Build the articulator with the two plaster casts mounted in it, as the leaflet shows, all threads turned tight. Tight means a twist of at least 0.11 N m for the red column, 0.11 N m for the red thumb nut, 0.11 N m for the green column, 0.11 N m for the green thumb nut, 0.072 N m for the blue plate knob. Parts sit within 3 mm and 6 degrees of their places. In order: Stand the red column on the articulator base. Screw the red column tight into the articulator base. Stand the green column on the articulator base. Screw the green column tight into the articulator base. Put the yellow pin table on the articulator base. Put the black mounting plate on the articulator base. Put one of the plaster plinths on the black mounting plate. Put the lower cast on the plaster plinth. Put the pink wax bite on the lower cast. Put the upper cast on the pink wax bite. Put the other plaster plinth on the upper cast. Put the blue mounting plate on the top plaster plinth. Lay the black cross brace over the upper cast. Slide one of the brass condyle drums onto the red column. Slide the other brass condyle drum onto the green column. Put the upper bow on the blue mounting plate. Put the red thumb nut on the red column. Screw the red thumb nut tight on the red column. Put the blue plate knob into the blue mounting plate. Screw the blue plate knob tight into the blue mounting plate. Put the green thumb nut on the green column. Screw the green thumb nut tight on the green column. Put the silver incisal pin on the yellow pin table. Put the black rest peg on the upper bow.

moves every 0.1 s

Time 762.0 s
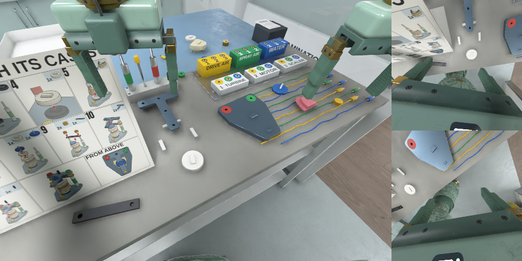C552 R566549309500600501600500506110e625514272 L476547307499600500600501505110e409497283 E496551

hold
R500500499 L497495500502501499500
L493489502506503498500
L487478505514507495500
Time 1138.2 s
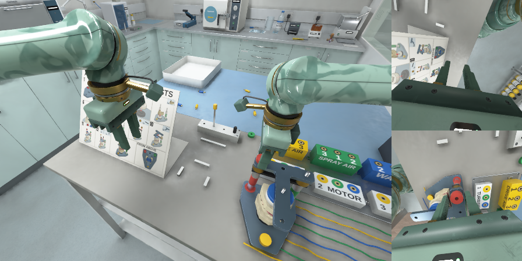C542 R545589319500600500522500598039e610527288 L462575321500600500462500407032e396524291 E500542

R500500500500442501500
R500500500500443501500
R500500499501442500500
R500500499501442500500
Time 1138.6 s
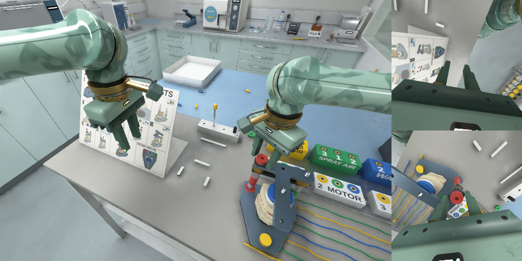C542 R545589319499600500438499579039e611534288 L462575321500600500462500407032e396524291 E500542

R500500500500442500500
R500499500500443500500
R500499499500442501500
R500500499500443501500
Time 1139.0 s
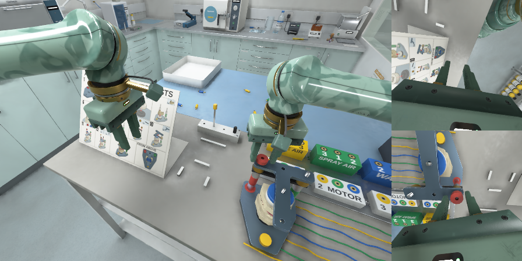C542 R546589319499600499400499502039e611541289 L462575321500600500462500407032e397524291 E500542

R500500500501442500500
R499500500501442500500
R499500499500442501500
R500500499500442501500
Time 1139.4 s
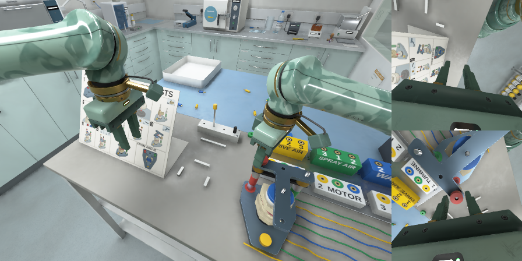C542 R545589319499600500435499424039e610548289 L462575321500600500462500407032e397524291 E500542

R500500500501442500500
R500499500501443500500
R500499499500447500500
R500500499500467500500
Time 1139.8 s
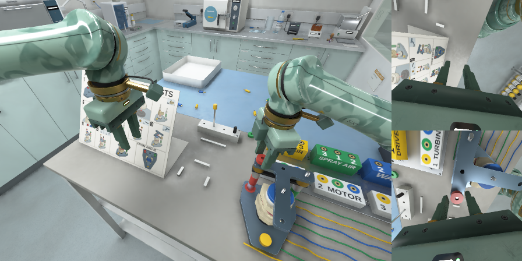C542 R545589319500600500510500401039e608555290 L462575321500600500462500407032e397524291 E500542

hold
R500500500500499500500
hold
R500500499500500500484
hold
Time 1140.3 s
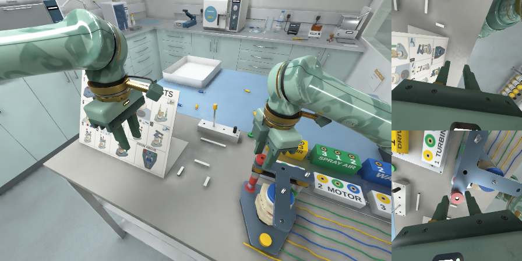C542 R545589319499600500515500401031e608556289 L462575321500600500462500407032e397524291 E500542

hold
hold
R500499500500505500500
R500499500500525500492
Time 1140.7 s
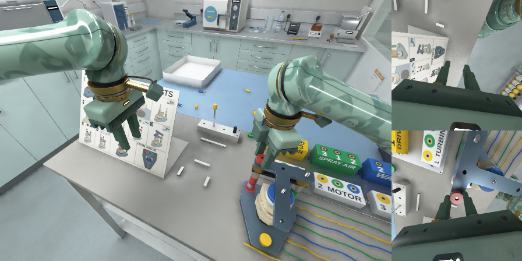C542 R545589319499600500512500401029e608556289 L462575321500600500462500407032e397524291 E500542

R500499500500546500500
R500500500499555500500e503486500
R500500499499558499500
R500500499499559499500
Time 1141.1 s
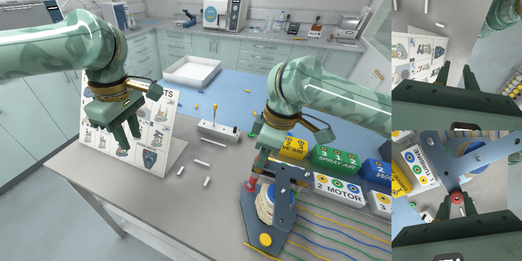C542 R545589319500600500438500422029e610549289 L462575321500600500462500407032e396524291 E500542

R500500500500557500500
R500500500500557500500
R500500500500558499500
R500500499499557499500
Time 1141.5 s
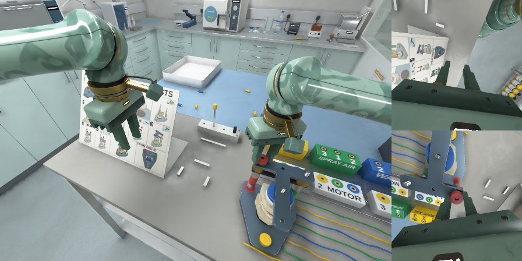C542 R545589319499600500400499498029e611541289 L462575321500600500462500407032e396524291 E500542

R500499499500558500500
R500499500500558499500
R500499500499557499500
R500499499500557499500
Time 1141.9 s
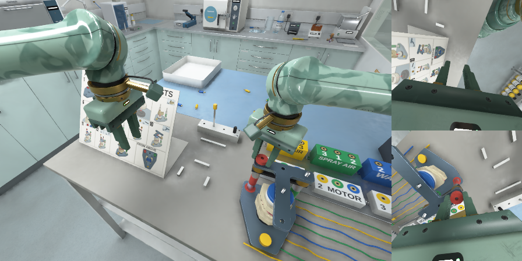C542 R545589319499600500435500576029e611534288 L462575321500600500462500407032e396524291 E500542

R500500499500558499500
R500500499499559500500
R501500499499557500500
R501500499499557499500
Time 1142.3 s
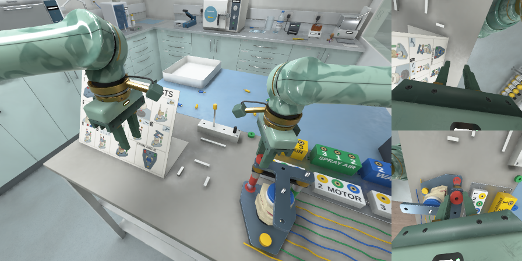C542 R545589319499600500517500598029e611527288 L462575321500600500462500407032e397524291 E500542

R500500499499558499500
R500500500500558500500
R500500500500558500500
R501500499499558499500
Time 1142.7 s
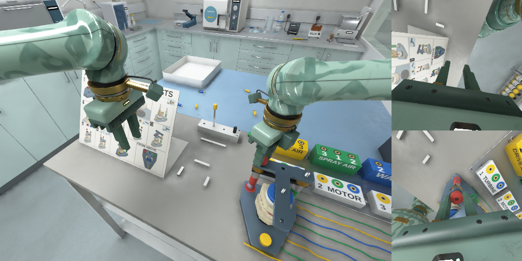C542 R545589319499600500587501549029e609520287 L462575321500600500462500407032e396524291 E500542

R501500499499559499500
R501500500500558499500
R501500500500557499500
R501500500500558499500
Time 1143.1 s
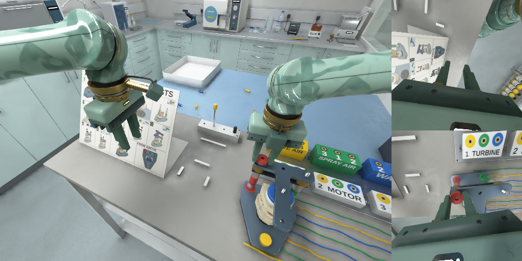C542 R545589319499600500593501463028e606512286 L462575321500600500462500407032e397524291 E500542

R501499500500558499500
R501499499500557499500
R501499499500554499500
R501499499500532499500
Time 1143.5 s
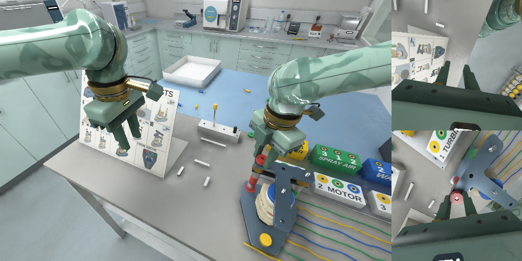C542 R545589319499600500533500405028e602504284 L462575321500600500462500407032e397524291 E500542

R501499500500512499500
hold
hold
R501499499500499500511
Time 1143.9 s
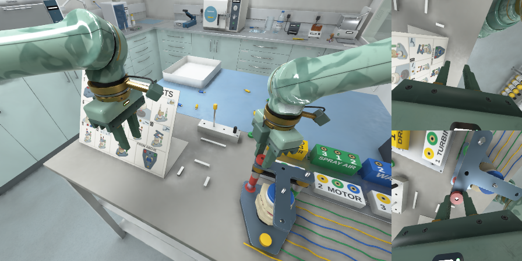C542 R545589319499600500522500402028e601503284 L462575321500600500462500407032e397524291 E500542

hold
hold
hold
hold
hold
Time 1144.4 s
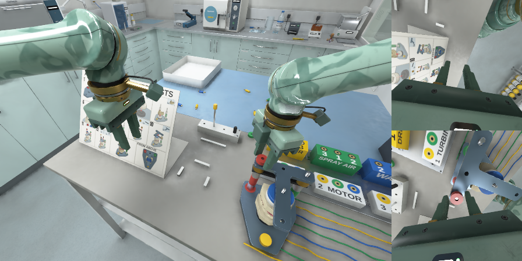C542 R546589319499600500522500402039e601503284 L462575321500600500462500407032e397524291 E500542

hold
hold
R499500500500495500500
R499500500500475500500
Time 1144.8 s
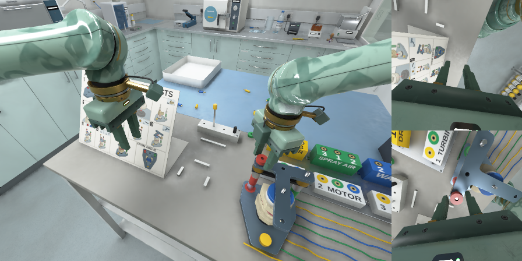C542 R545589319499600500530500405039e601503284 L462575321500600500462500407032e397524291 E500542

R500499500500454500500
R500500499500444501500
R500500499500442501500
R500500499501441500500
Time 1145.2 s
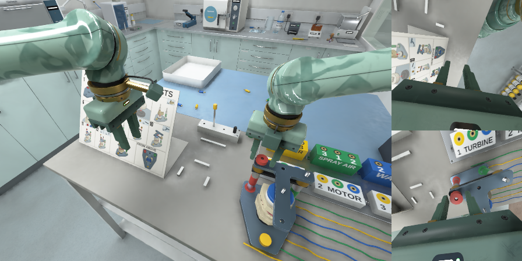C542 R545589319499600500591501459039e605511286 L462575321500600500462500407032e396524291 E500542

R500500500501443500500
R500500500500442500500
R500499500500443501500
R500499499500443501500
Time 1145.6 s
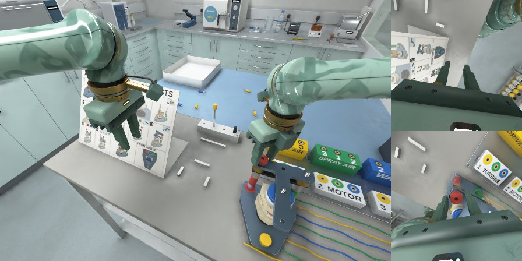C542 R545589319499600500590501545039e609519287 L462575321500600500462500407032e396524291 E500542

R500500499500443500500
R500500499500442500500
R499500500500442500500
R499500500501442501500
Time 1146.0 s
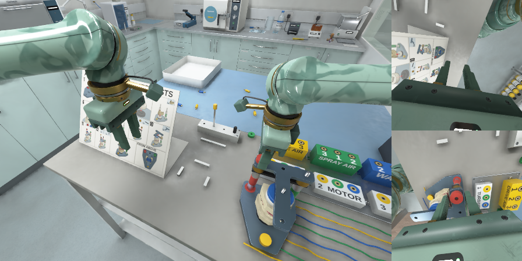C542 R545589319499600500523500597039e610526288 L462575321500600500462500407032e396524291 E500542

R500500499501441501500
R500500499500442500500
R500500500500443500500
R500500500501442500500
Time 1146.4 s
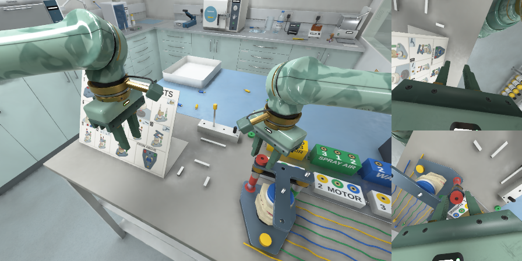C542 R545589319500600500438500579039e611534288 L462575321500600500462500407032e397524291 E500542

R500499499501443501500
R500499499500442501500
R500500500500441500500
R499500500501442500500
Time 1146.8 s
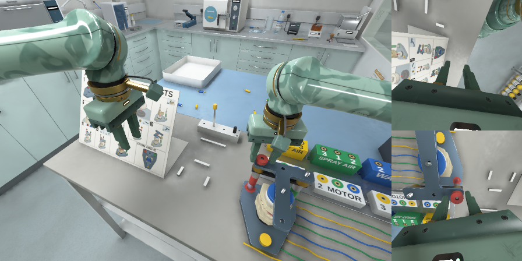C542 R545589319500600500400500502039e611541289 L462575321500600500462500407032e396524291 E500542

R499500499501442501500
R500500499500443500500
R501500500500443500500
R500499500500443501500
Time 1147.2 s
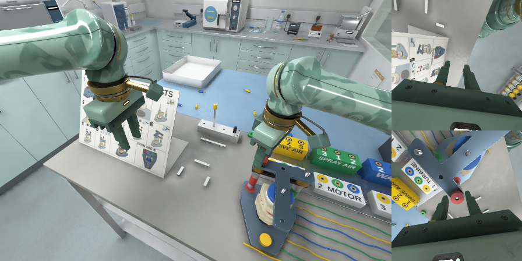C542 R546589319499600500435499424039e610548289 L462575321500600500462500407032e397524291 E500542

R499499499501442501500
R500500499501442500500
R500500499500447500500
R500500500500466500500e496513500
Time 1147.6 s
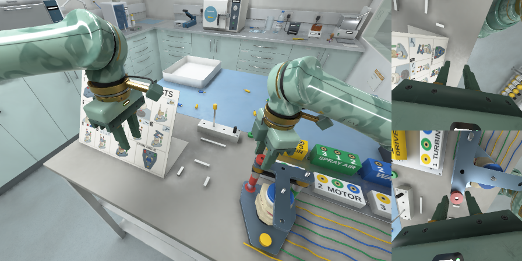C542 R545589319499600500510500401039e608555289 L462575321500600500462500407032e397524291 E500542

hold
hold
hold
R500499500500500500484
hold
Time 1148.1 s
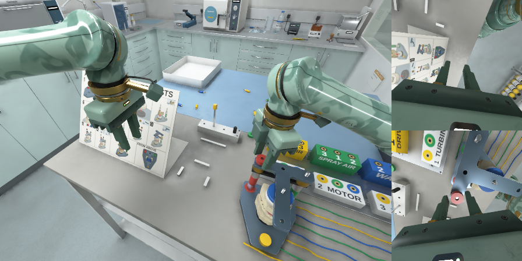C542 R545589319499600500515500401039e608556289 L462575321500600500462500407032e397524291 E500542

hold
R500500499
hold
hold
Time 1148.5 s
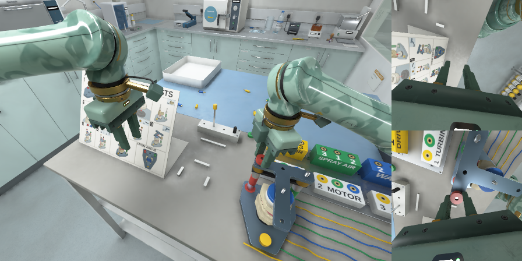C542 R545589319499600500514500401028e608556290 L462575321500600500462500407032e397524291 E500542

hold
hold
R500499500500513500494
R500500500500535500500
R500500499500550500500
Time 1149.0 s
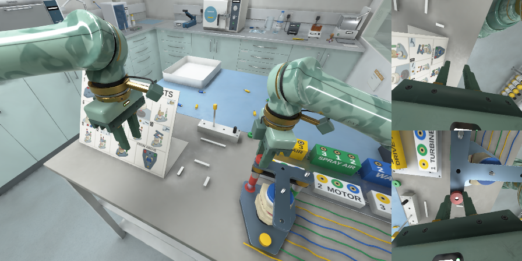C542 R545590319499600500480500402027e609554290 L462575321500600500462500407032e396524291 E500542

R500500500500554499500
R500500500499555499500
R500500499499555500500
R500500499500554500500
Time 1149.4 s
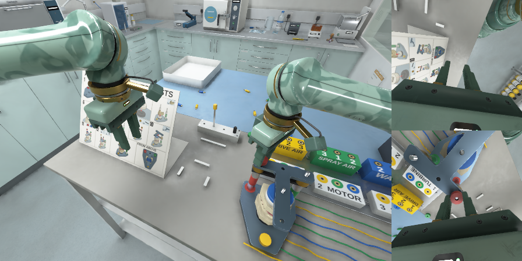C542 R545590319499600500414499449027e610546289 L462575321500600500462500407032e397524291 E500542

R500500500500555499500e501487500
R500500500499555499500
R500500499499555500500
R500500499500554500500
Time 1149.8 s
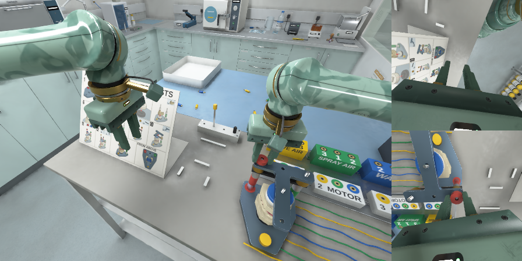C542 R545590319499600500405499531027e611540289 L462575321500600500462500407032e397524291 E500542

R500500500500555499500
R500500500499554499500
R500500499499553499500
R500500499499555499500
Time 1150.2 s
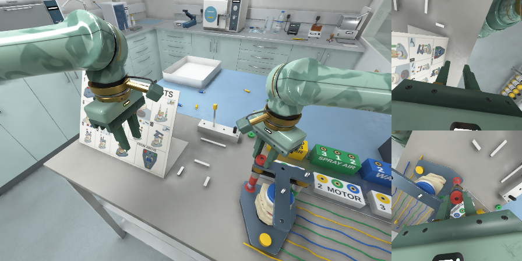C542 R545590319499600500459499591027e611533288 L462575321500600500462500407032e397524291 E500542

R500500499499554499500
R501500499500554500500
R501500499500554500500
R500500500499555499500
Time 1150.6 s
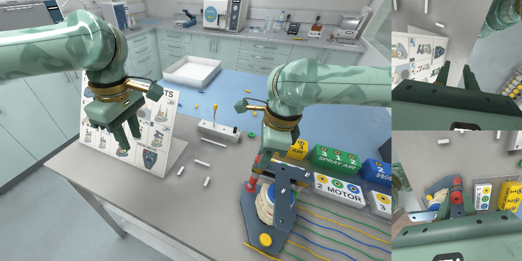C542 R545590319499600501540500592027e611527287 L462575321500600500462500407032e397524291 E500542

R500500500499554499500
R500500499500554500500
R501500499500555500500
R501500500499554499500
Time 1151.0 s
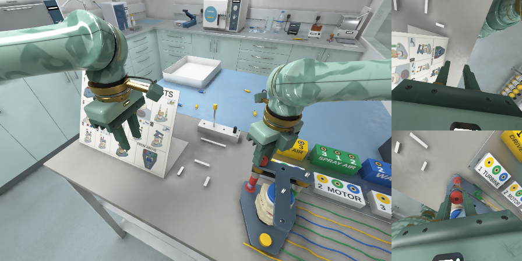C542 R545590319499600500595501532027e609520287 L462575321500600500462500407032e397524291 E500542

R501499499499555499500
R501499499500555499500
R501499500500555500500
R501500501500556500500
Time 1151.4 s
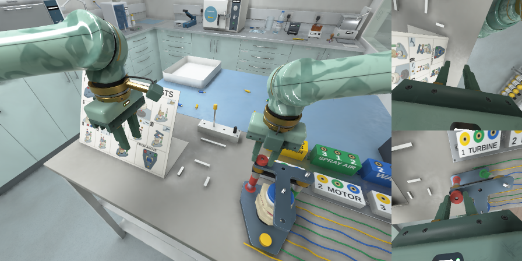C542 R545590319499600500588501452029e606513286 L462575321500600500462500407032e397524291 E500542

R501500500500555499500
R501499500500543499500
R501499499500521500500
hold
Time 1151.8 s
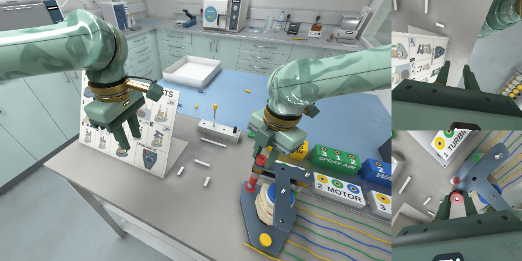C542 R545590319499600500554501416029e604508285 L462575321500600500462500407032e397524291 E500542

hold
R500499499500500499510
hold
hold
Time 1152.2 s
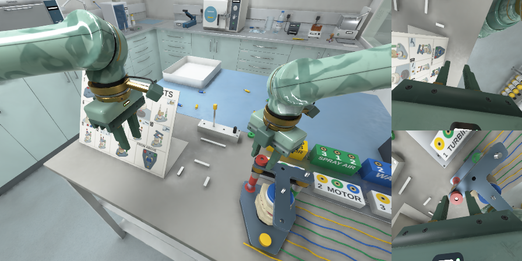C542 R545590319500600500554500416039e603507285 L462575321500600500462500407032e397524291 E500542

hold
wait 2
R500491500500499500500
R503484503501497501500
R515490516503490502500
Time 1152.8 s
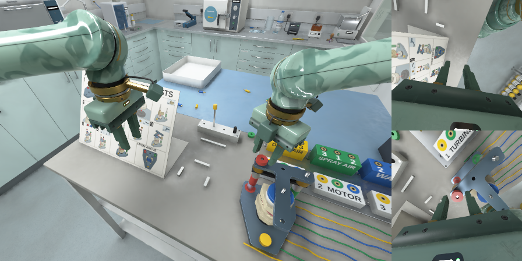C542 R547586321499600501557502418039e604506284 L462575321500600500462500407032e397524291 E500542

R528501531504482503513
R535511540506475503500
R537517543509471503500
R538520544511468502500
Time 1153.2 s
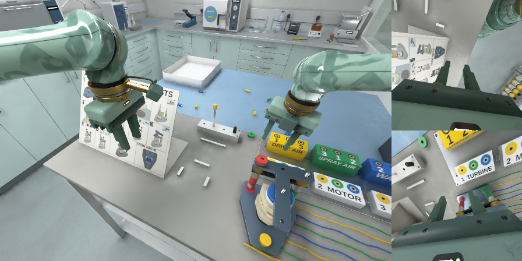C542 R562591338492599510584512447052e613518282 L462575321500600500462500407032e396524291 E500542

R537520543512466502500
R537520544513465501500
R537519544514465499500
R537519544515465498500
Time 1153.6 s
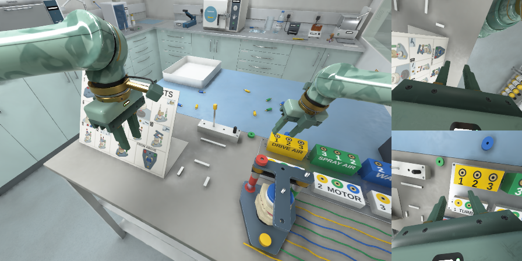C542 R579600357484596521599517500052e618532281 L462575321500600500462500407032e396524291 E500542

R537519544515467498500
R538519545516469497500
R536519544515472496500
R531521538513477496500
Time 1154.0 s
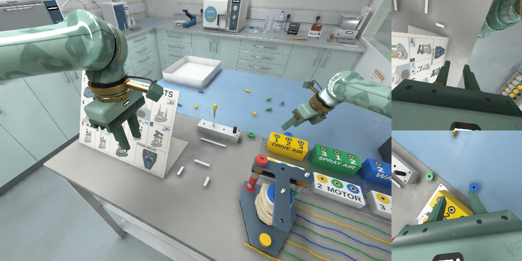C542 R596609376476592532588507546052e614545286 L462575321499600500462500407032e396524291 E500542

R524522530511483497500
R513519517507491498500
R504515506503497498500
R500508502
